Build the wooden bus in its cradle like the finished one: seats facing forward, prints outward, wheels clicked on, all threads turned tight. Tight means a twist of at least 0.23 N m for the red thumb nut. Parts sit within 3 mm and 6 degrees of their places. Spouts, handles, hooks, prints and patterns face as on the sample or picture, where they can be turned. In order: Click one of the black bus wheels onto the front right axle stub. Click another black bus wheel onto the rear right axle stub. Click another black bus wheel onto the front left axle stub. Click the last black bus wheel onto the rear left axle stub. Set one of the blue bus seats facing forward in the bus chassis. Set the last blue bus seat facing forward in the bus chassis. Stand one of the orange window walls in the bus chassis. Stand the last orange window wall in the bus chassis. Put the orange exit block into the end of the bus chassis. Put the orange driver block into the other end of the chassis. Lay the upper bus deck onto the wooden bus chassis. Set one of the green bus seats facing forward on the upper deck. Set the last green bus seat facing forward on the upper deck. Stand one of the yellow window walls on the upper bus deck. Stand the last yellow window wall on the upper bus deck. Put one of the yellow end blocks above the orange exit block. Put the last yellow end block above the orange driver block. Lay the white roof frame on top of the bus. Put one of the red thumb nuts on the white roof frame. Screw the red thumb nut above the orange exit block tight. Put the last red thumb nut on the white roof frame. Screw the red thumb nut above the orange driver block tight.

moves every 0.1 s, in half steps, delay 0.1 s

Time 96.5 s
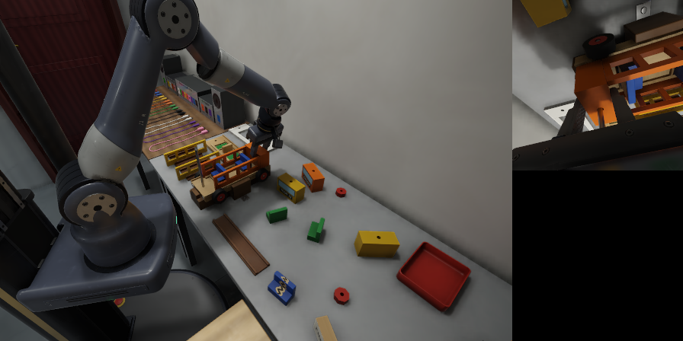C538 R494624433479593530420501441039e454515377

hold
R499496497500500500500
hold
R498498499500500500514
hold
R498500499
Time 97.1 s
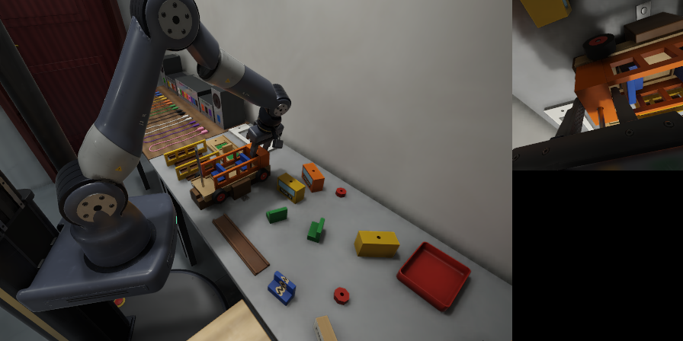C538 R494624433479593530420501441047e454515377

hold
R499496497
R499478497
R502458497
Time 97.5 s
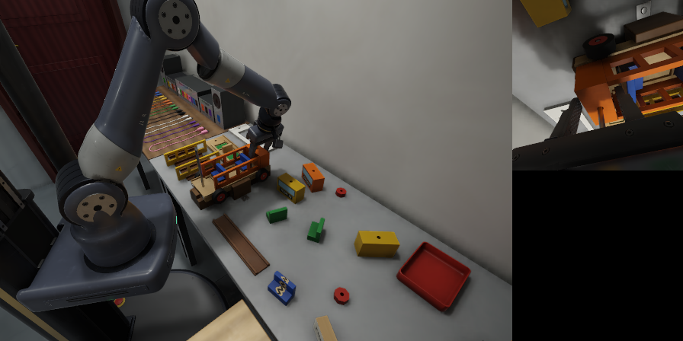C538 R494624433479593530420501440053e454515377

R513450494500504500500
R529452488498510499500
R562466478498516499500
R590482472500518500500
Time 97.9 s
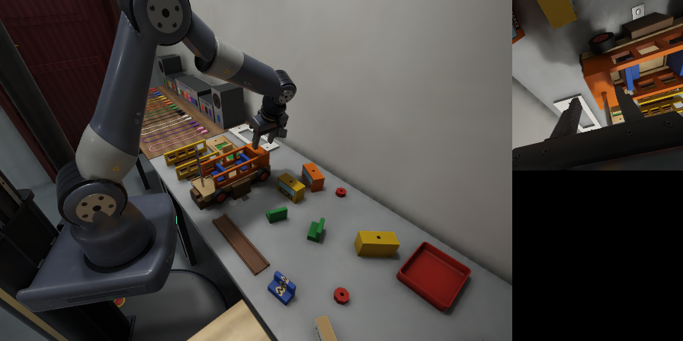C538 R499614431481593530417501445053e452513374

R603500467500520500500
R606512466498522499500
R603522467498522499500
R602532468500522500500
